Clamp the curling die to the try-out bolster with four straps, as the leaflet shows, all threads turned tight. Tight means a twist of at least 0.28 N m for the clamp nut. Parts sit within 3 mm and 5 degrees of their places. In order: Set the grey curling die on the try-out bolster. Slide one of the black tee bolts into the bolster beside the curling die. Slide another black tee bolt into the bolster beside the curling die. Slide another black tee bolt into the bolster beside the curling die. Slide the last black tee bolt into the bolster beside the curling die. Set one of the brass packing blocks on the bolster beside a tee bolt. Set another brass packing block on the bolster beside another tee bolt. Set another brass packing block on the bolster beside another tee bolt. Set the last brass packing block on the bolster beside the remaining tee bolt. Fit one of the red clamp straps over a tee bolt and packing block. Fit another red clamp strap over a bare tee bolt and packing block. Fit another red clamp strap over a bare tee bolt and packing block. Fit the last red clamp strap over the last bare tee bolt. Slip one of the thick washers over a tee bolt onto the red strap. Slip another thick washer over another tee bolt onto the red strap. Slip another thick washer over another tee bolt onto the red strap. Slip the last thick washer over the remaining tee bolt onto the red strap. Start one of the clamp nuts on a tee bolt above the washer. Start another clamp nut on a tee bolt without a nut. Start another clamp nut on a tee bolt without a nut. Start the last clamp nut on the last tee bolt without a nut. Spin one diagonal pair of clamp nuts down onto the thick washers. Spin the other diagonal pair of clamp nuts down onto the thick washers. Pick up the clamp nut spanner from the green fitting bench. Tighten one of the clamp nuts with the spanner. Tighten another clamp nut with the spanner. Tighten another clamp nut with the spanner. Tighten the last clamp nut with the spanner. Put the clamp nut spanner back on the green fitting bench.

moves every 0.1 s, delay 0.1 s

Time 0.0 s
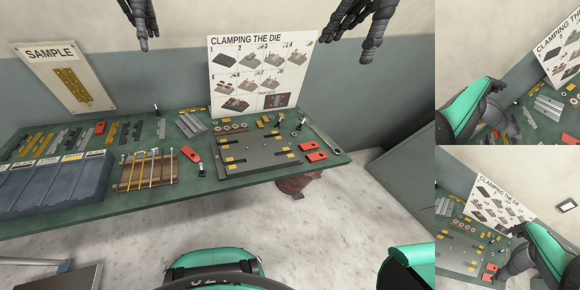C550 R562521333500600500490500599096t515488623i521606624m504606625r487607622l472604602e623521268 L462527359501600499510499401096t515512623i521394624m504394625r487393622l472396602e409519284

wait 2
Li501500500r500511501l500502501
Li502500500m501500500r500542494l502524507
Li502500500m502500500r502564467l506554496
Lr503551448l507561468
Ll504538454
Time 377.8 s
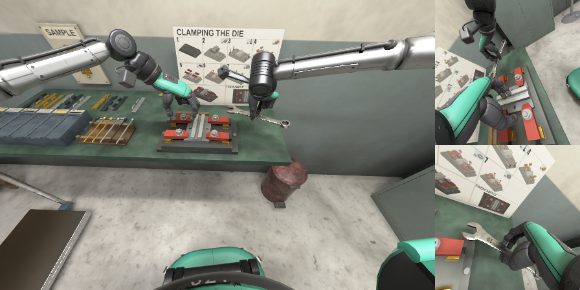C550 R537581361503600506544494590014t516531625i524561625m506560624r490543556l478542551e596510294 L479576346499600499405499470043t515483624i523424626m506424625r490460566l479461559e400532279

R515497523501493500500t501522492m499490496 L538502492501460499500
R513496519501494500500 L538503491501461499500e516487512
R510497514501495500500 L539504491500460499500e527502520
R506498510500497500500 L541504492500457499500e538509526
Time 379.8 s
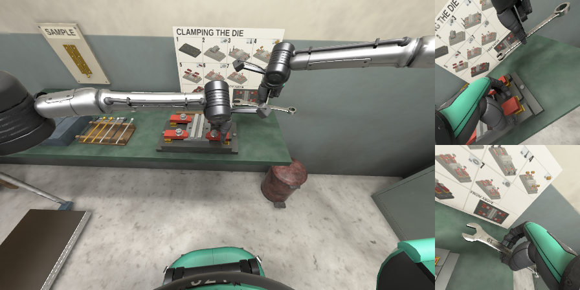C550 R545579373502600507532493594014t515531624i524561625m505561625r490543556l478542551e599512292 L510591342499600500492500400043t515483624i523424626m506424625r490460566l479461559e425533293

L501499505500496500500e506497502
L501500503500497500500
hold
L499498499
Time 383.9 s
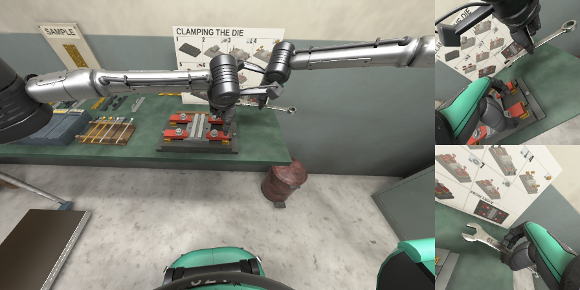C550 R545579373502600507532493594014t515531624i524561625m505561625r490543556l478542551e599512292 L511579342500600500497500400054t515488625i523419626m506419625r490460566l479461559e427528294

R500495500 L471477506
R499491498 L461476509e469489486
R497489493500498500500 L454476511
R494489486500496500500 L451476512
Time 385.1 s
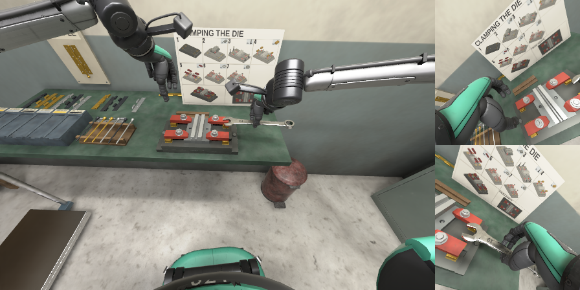C550 R534580346500600507510493599014t515531624i524561625m505561625r490543556l478542551e608511284 L468557353500600500497500400054t515488625i523419626m506419625r490460566l479461559e399521277

R497511493
R499508498t501521493i497489496m501490496
hold
hold
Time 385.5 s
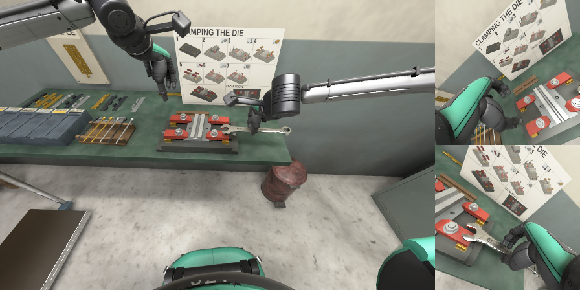C550 R533584343500600506507494600014t514531624i523561625m506561625r490543556l478542551e608512285 L468557353499600500497500400054t515488625i523419626m506419625r490460566l479461559e399521277

R500499499
hold
R500499500t503520493i499490496m498491495
R499499502500498500500
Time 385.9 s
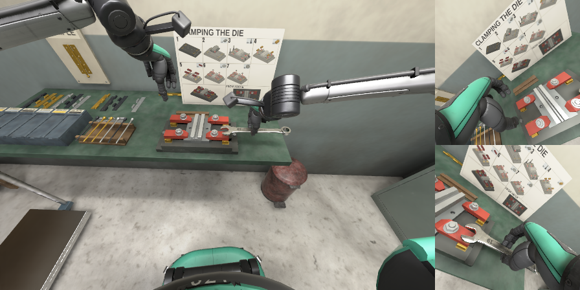C550 R533584343500600506507494600014t514531624i523560625m507561625r490543556l478542551e608512285 L468557353499600500497500400054t515488625i523419626m506419625r490460566l479461559e399521277

R499500505501496500500i499490497
R498500508501495500500t503523491i499489496m500489495
R497500509500494500500t504526490i498487496m500488495
R495500506500494500500t503527490i498486495
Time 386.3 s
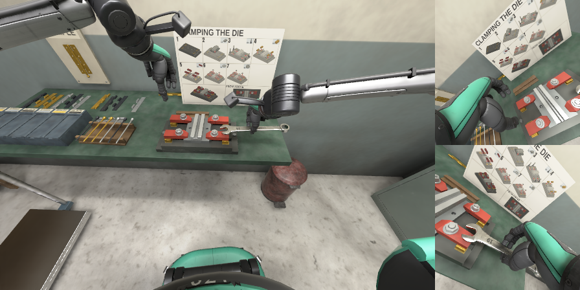C550 R532584345500600507502493600014t514531624i524561625m507561624r490543556l478542551e608513285 L468557353499600500497500400054t515488625i523419626m506419625r490460566l479461559e399521277

R493500502m499487494
R491500498t503526490i498487495
R491499497t504524491m499488495
R493499497t504522492i498489496m499489495
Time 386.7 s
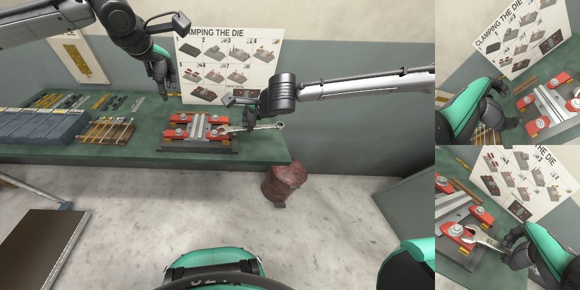C550 R529585346500600507497493600014t514531624i524560625m507561625r490543556l478542551e607513286 L468557353499600500497500400054t515488625i523419626m506419625r490460566l479461559e399521277

R495499498
R497499499500499501500t503521492i498490496m499490495
Rt503521493m499490496
R500499499500500500500
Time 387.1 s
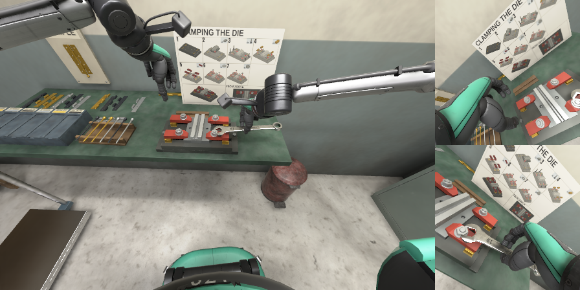C550 R527585345499600507497493600014t514531624i524560625m507561625r490543556l478542551e606513287 L468557353499600500497500400054t515488625i523419626m506419625r490460566l479461559e399521277

Rt503523491i498489496m499490495
R500499500
R500499500e498496500
R498500499t504526490i498487495m498488494
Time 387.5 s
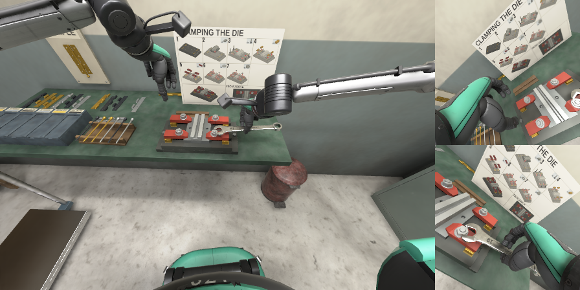C550 R527585345499600507497493600014t514531624i523560625m507561624r490543556l478542551e606513287 L468557353499600500497500400054t515488625i523419626m506419625r490460566l479461559e399521277

R496500498t504529489i498486495m498486494
R494501497t505530488
R493501497
R494500498t504528488
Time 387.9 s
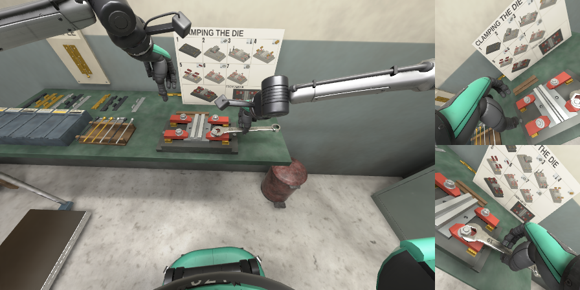C550 R525585345499600507497493600014t514532624i523561625m506561625r490543556l478542551e604512288 L468557353499600500497500400054t515488625i523419626m506419625r490460566l479461559e399521277

R497499498500502500500t504526490i498486495m500487494
R499499493500508500500
R500500488500514500500t504524491i498488495m500488494
R498499483500521500500t504523492i498488496
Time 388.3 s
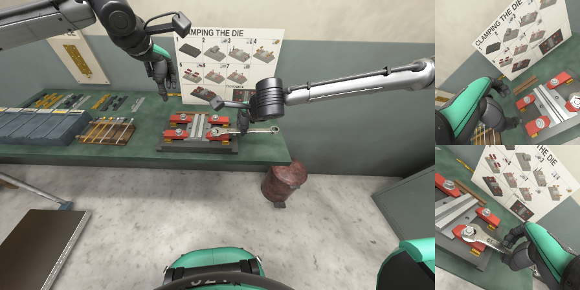C550 R524585342500600507504493600014t514531624i524560625m506561625r490543556l478542551e602512290 L468557353499600500497500400054t515488625i523419626m506419625r490460566l479461559e399521277

R497499479500525500500t503522492i498489496m499489495e477493513
R494499477500527500500e470494516
R492499478500528500500m499490495e467497517
R490499480499528500500e466497516
